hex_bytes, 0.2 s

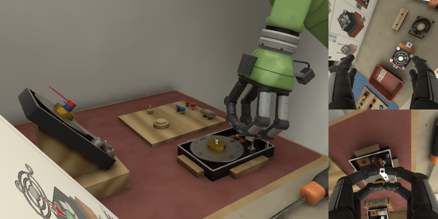R 138 227 443, -27 96 -8, 28 0 -96, 9, tips 18 -14 132, 18 11 131, -18 8 129, -18 -6 129. L 309 125 113, -39 90 -20, 47 38 79, 126, tips 18 74 147, 18 -74 147, -18 -74 147, -18 74 147. Camera 273, -1 37 93, 100 3 0

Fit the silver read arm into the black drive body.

80C7F081486393491EFFF8008008007F38017FB8008008008008008008037FE804800800800000800800800800800800800800800800800800
